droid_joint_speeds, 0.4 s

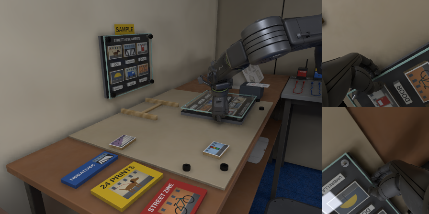R joints 93 37 -123 84 114 -54 114, 523 -141 46, -18 77 -61, 9 -61 -79, 9, tips 13 31 103, 21 49 104, 6 55 105, -9 36 47, -18 35 43. L joints 85 63 -113 114 86 -53 151, 430 193 47, 13 -78 -61, 15 -59 79, 15, tips 13 -26 104, 20 -52 105, 4 -54 104, -9 -34 55, -18 -33 48. Torso joints 721. Base. Camera 133 1096 394, 51 -79 -32, -84 -54 -2

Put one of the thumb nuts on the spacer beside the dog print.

[0.14, 0.09, 0.04, 0.11, 0.01, -0.13, 0.03, 0.87, 0.002, -0.011, 0.003, -0.001, 0.006, 0.001, -0.003, -0.012, 0.000, 0.000, -0.003, 0.010, -0.001, 0.000, 0.005, 0.12, 0.12, 0.09, 0.10, 0.11, -0.18, -0.04, 0.82, 0.000, 0.000, 0.000, 0.000, 0.000, 0.000, 0.002, 0.019, -0.003, 0.000, 0.000, 0.000, 0.001, 0.000, 0.006, 0.000, 0.000, 0.000, 0.000]
